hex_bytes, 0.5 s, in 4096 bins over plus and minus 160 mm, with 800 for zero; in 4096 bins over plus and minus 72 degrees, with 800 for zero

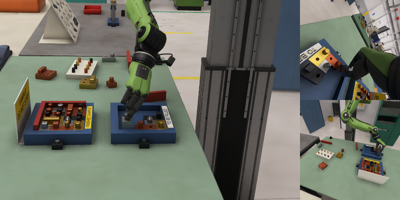R -41 485 1039, -40 92 -3, 8 0 -100, 1, tips 15 37 124, 16 61 125, 7 45 63, -10 42 56. Base. Camera 558, 1 39 92, 100 -4 0

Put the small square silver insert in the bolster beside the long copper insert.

8838188DE8038027FCFFF800800800800800800800800800800800800800800800
